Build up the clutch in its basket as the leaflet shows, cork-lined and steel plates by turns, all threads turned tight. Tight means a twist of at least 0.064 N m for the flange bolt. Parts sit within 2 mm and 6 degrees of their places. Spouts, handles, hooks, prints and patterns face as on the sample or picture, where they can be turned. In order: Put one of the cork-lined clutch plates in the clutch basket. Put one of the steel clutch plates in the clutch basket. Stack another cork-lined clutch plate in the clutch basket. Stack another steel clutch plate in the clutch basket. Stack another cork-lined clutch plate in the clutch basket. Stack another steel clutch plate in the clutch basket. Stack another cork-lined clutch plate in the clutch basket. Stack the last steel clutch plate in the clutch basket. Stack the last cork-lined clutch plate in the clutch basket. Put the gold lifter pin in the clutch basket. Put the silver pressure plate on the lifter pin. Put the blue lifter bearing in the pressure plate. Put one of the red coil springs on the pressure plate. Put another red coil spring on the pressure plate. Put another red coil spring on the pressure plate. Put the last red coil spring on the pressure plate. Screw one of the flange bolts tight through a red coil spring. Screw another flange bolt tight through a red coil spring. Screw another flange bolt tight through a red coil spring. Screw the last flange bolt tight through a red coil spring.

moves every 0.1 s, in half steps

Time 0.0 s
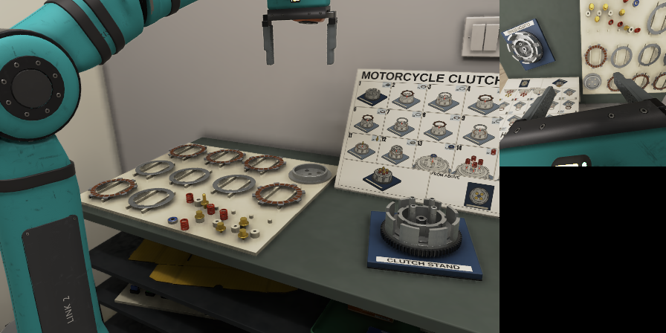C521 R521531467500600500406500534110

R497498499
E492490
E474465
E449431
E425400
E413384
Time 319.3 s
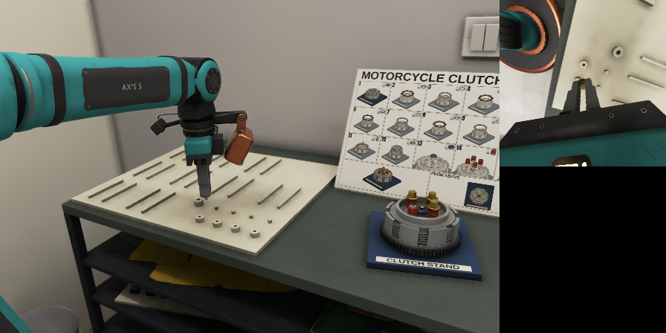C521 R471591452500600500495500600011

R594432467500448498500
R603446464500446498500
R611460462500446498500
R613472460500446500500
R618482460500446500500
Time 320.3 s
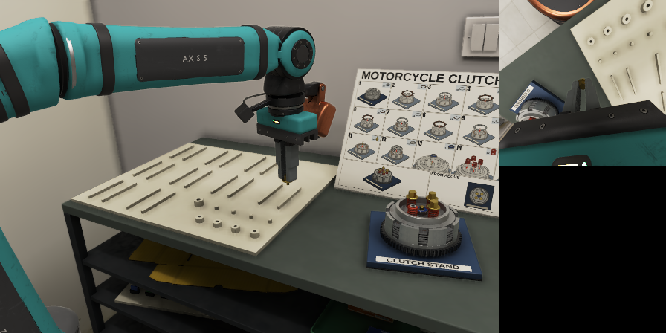C521 R514580438500600500431500573011

R619492459499446499500
R619492459499446499500
R618492460500446500500
R619492459500446500500
R618492459500446500500
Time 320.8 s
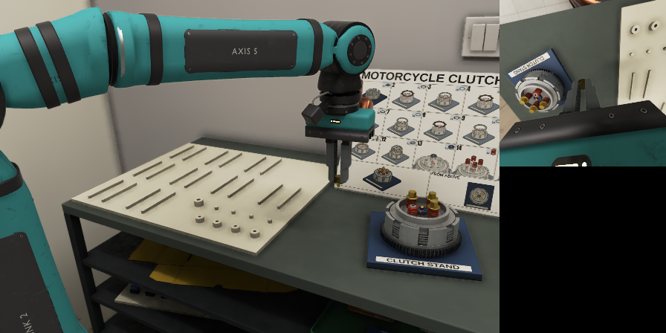C521 R537579431499600500410499544011

R619492459499446498500
R617492458499446498500
R615492460499446498500
R610496462499448498500
R590508469500460498500
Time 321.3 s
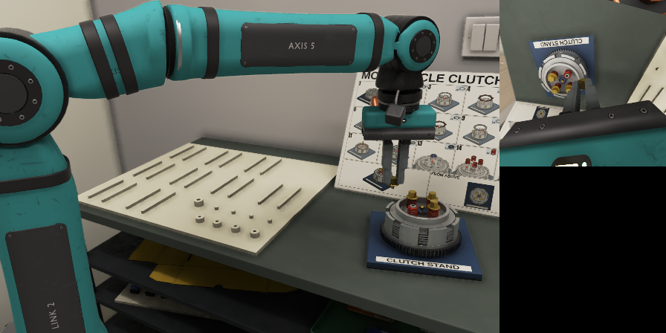C521 R559578424500600500401500510011

R565524477500472500500
R537534485
R518536491
R506526496
hold
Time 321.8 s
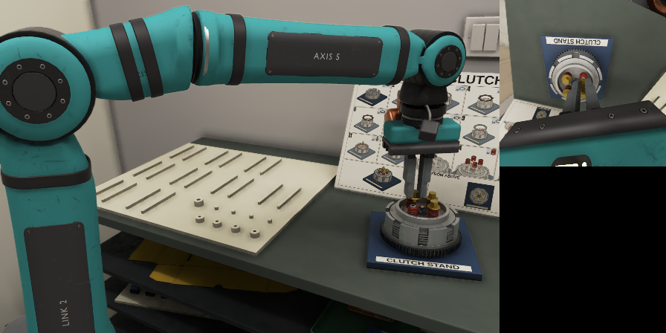C521 R566584421500600500400500501011

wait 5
R496496500
hold
hold
R496498500
R496502500
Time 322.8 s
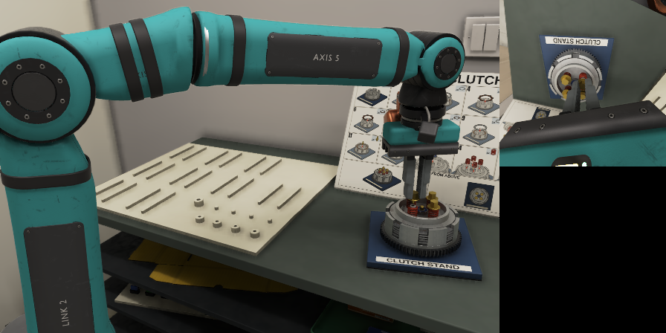C521 R566584422500600500400500501011

R496506500
R496510500
R498510498
R498510498
R498508498
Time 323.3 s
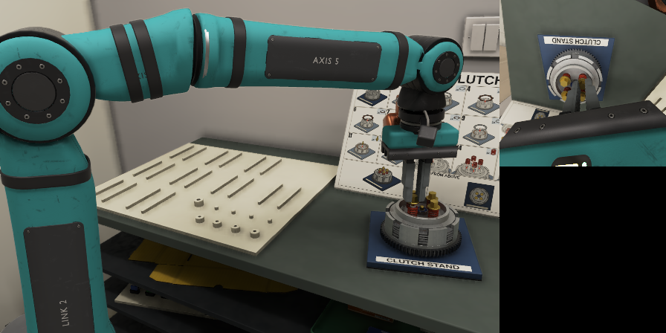C521 R565586422500600500400500501011

hold
hold
hold
R496498500500546498500
R496498500500592498500
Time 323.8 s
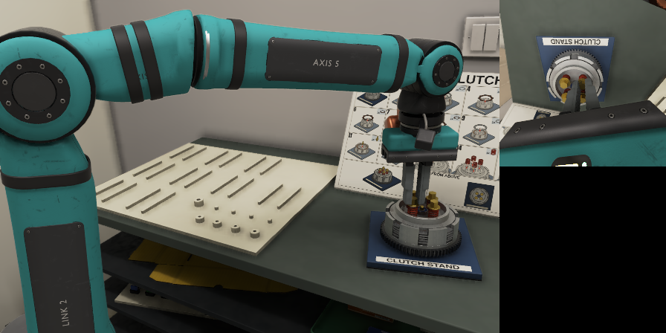C521 R565587422500600500401500510011

R496498500500632500500
R496498499500648500500
R497498499500656500500
R497498499500658500500
R497498500500658500500
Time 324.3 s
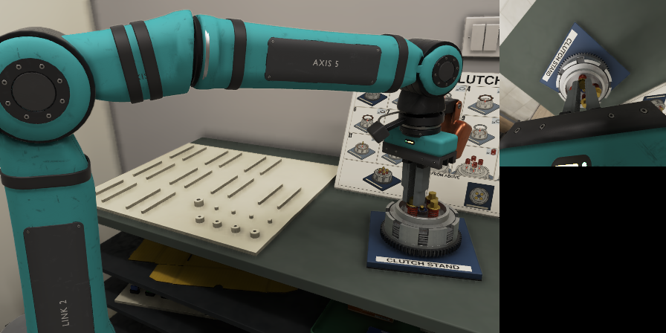C521 R565587422500600500452500588011

R498498499500658500500
R498498499500658500500
R498498500500658500500
R498498498500658500500
R498500498500658500500
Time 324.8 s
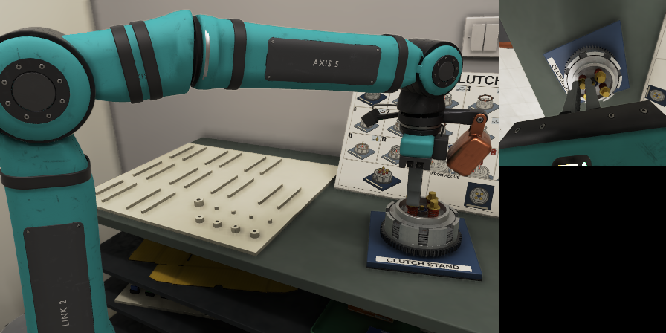C521 R565587422500600500550500586011

R497500499500658500500
R497500500500658500500
R496500499500658500500
R497500498500660500500
R496500499500660500500
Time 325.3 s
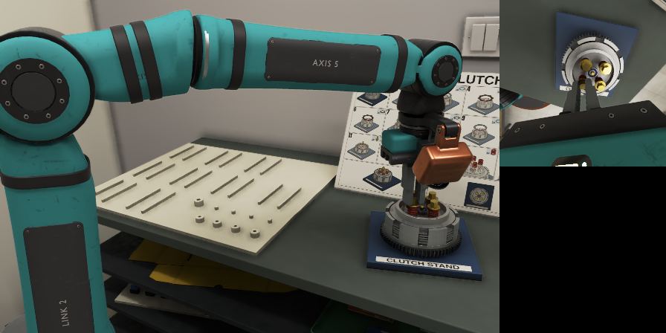C521 R565587422500600500600500501011

R496500498500658500500
R496500498500658500500
R497500499500650500500
R496500497500612500500
R496500498500568500500
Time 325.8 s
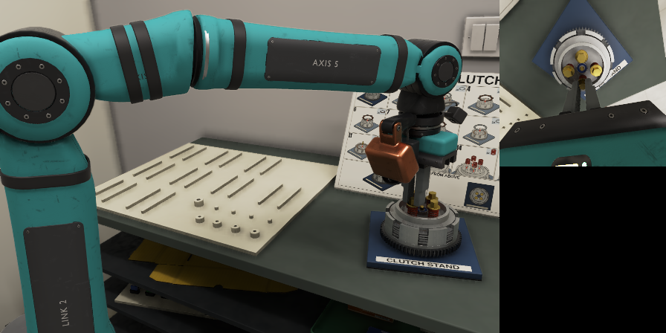C521 R566587422500600500560500420011

hold
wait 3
R498498499
hold
hold
hold
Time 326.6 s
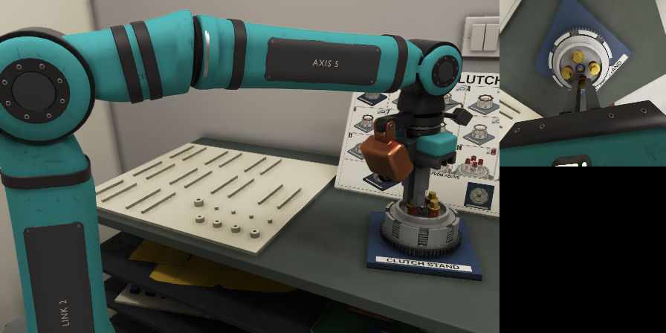C521 R566587422500600500553500415011

R498498499500500500510
R498498499500500500509
hold
R497496498
R497496498500496500500
R496496500500464500500
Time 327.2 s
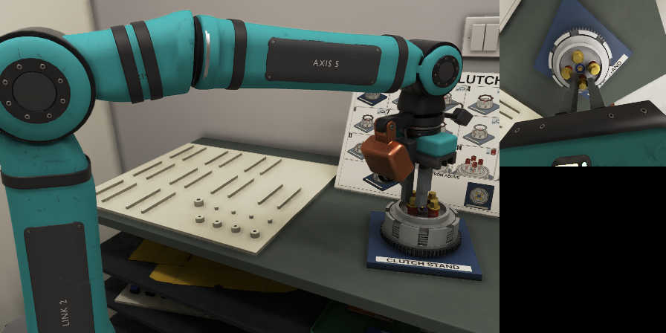C521 R566587422500600500554500416020

R496498500500424500500
R496498499500384500500
R496498499500362500500
R496498498500352500500
R497498499500348500500
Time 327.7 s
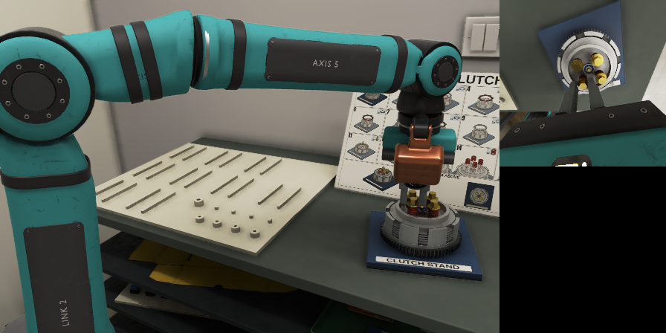C521 R565588422500600500597500476020

R497498499500346500500
R498496498500346500500
R498496498500346500500
R499496498501346498500
R498498499501346498500
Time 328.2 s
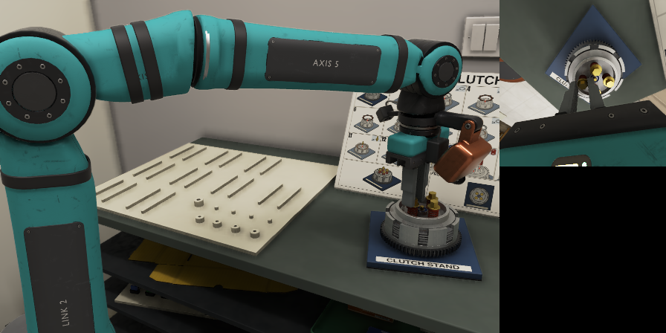C521 R565587422500600500572500569020

R498498499501346498500
R497496500500346500500
R497496499500346500500
R497496499500346500500
R498498498500346500500
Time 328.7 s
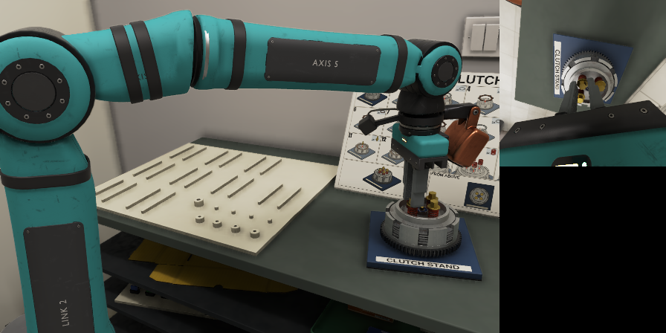C521 R565587422500600500480500598020

R496498498500346500500
R496498499500346500500
R496496498500346500500
R498496499500346500500
R499496498500346500500
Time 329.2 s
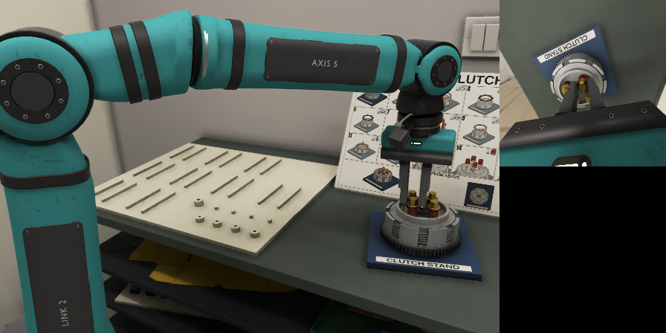C521 R565587422500600500407500535020

R499496498500346500500
R498498499500346500500
R498496498500346500500
R498498500500346500500
R498496499500348500500
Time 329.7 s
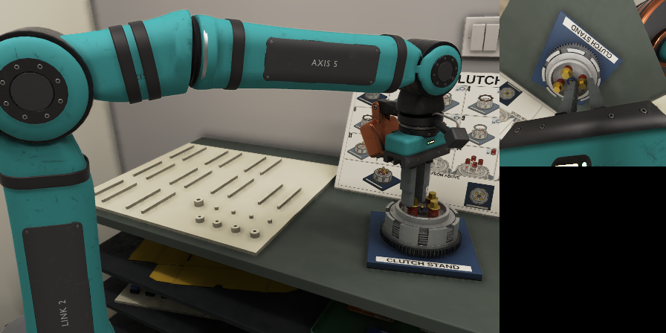C521 R565587422501600500420501440020

R497498501500378500500
R497498500500422500500
hold
hold
hold
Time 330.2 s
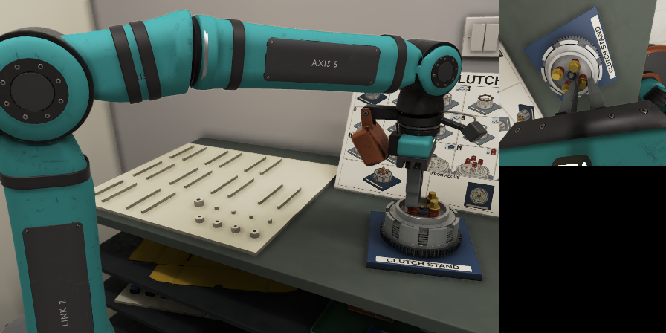C521 R565587422500600500453500412020

R496496497500500500480
hold
R496496497500500500500
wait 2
R497496499500532500500
R497496499500576500500
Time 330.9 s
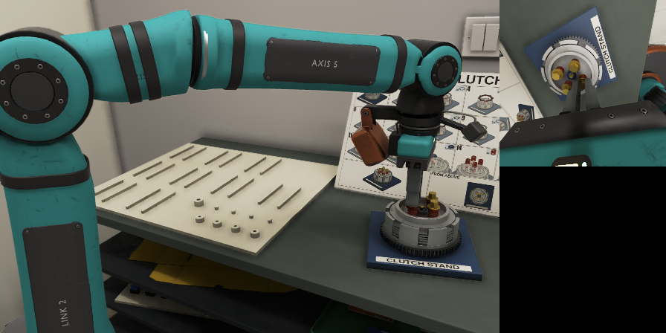C521 R565587422500600500452501412011

R497496499500618500500
R499496498500640500500
R497496497500648500500
R497496498500652500500
R496496498500654500500
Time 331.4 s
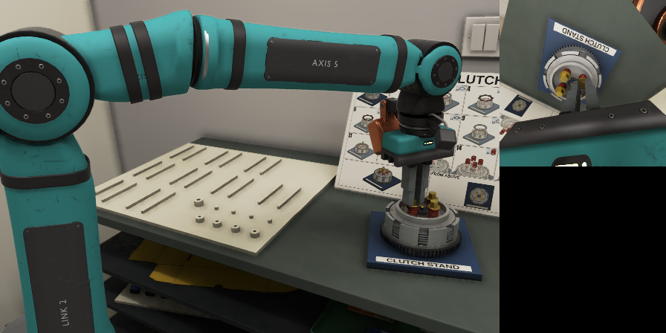C521 R565587422500600500402500478011

R497496497500654500500
R496496498500654500500
R495496497500654500500
R497496497500654500500
R496496498500654500500
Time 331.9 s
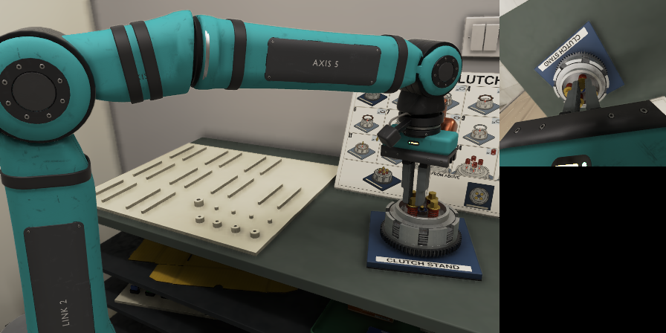C521 R566587422500600500429500571011

R496496499500654500500
R494498498500654500500
R494498498500654500500
R494498499500654500500
R496498498500654500500
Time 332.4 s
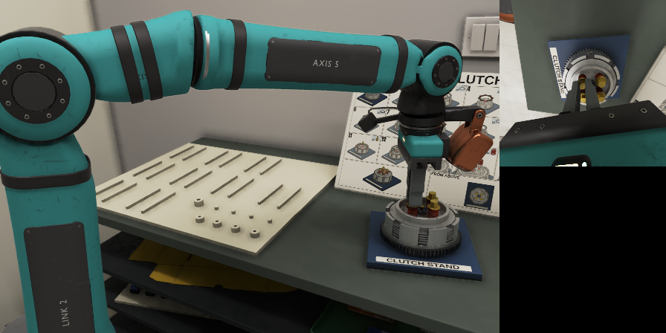C521 R566587422500600500522500598011

R496498499500654500500
R496498500500654500500
R494498499500654500500
R496498499500654500500
R496498500502654501500
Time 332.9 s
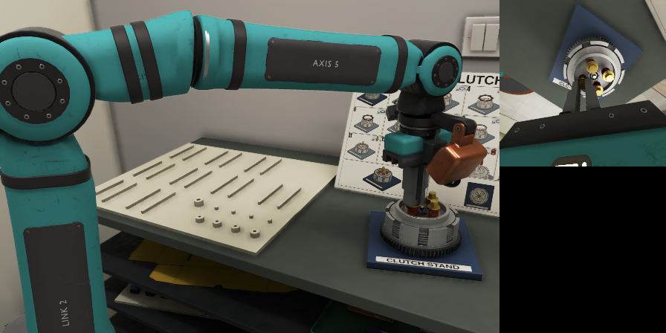C521 R566588422500600500594500534011

R496498501502654501500
R496498499502654500500
R496498500500654500500
R496498501500652500500
R497498499500622500500
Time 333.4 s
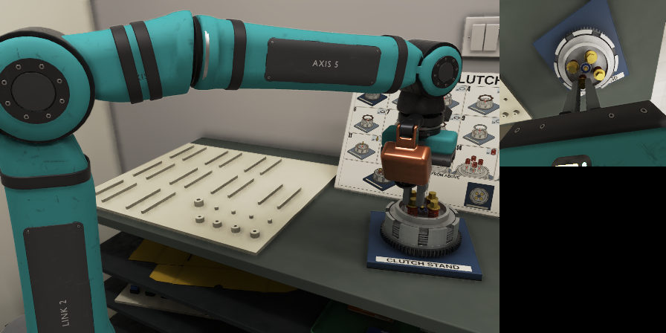C521 R565588422500600500579500438011

R497498500502578499500
hold
R497498500500514500500
hold
hold
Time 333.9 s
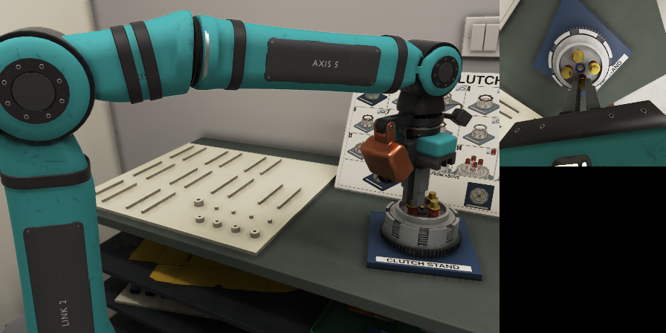C521 R565588422500600500554500416011

hold
R498498499500500500510
R498498499500500500509
hold
hold
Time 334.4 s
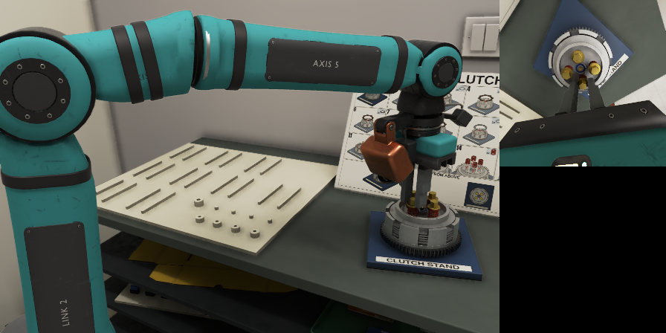C521 R565588422500600500553500415020

R497496498501498498500
R497496498501468498500
R496496500500424500500
R497496501500384500500
R497498500500360500500
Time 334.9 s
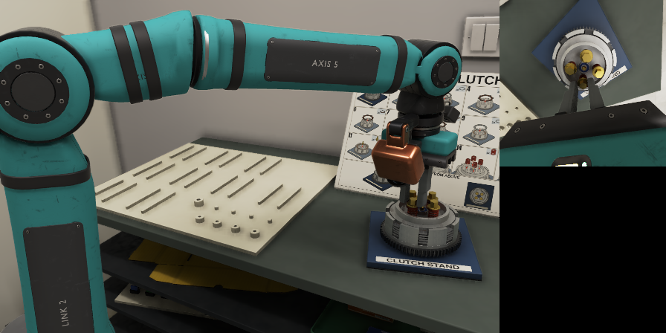C521 R565588422500600500580500441020

R499498499500350500500
R497498499500348500500
R497496499500346500500
R498496498500346500500
R498496498500346498500
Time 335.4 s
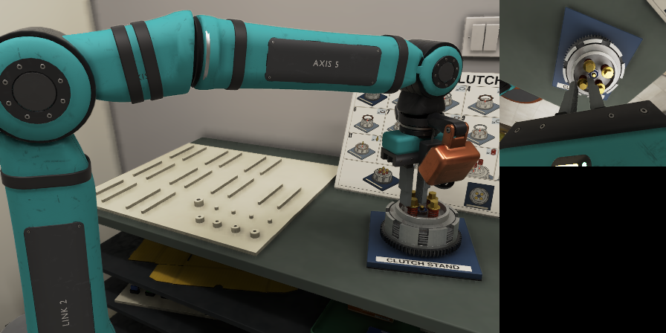C521 R565587422500600500594500535020

R499498498501346498500
R496498498501346498500
R496498499500346500500
R497498500500346500500
R497496499500346500500
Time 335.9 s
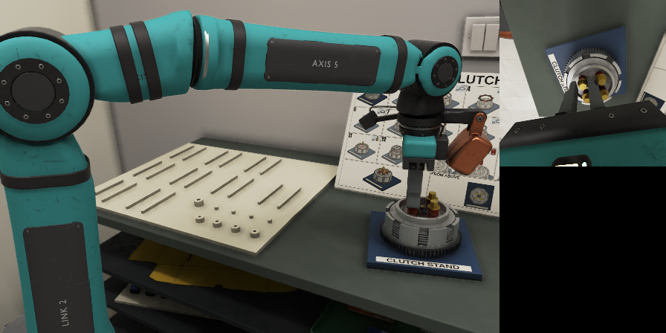C521 R565588422500600500520500598020

R497496499500346500500
R498496498500346500500
R498498498500346500500
R498498499500346500500
R498498499500346500500
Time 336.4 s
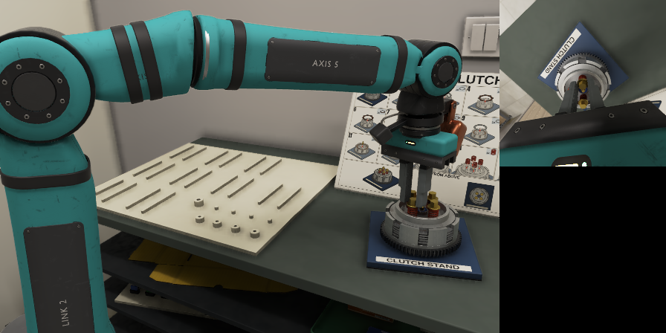C521 R565588422500600500428500569020

R498498499500346500500
R497496500500346500500
R497498499500346500500
R498496499500346500500
R498498498500346500500
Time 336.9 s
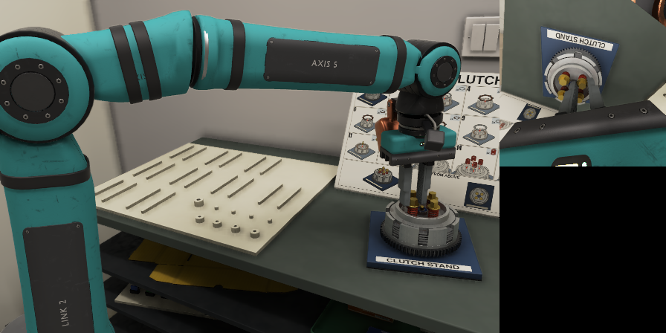C521 R565588422501600500403500476020

R498496498500346500500
R498498499500348500500
R498498499500378500500
R497498500500422500500
hold
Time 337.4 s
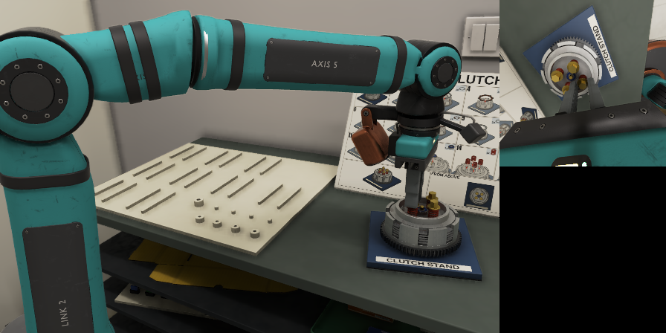C521 R565588422501600500451500413020

hold
hold
R497496499500498500480
hold
hold
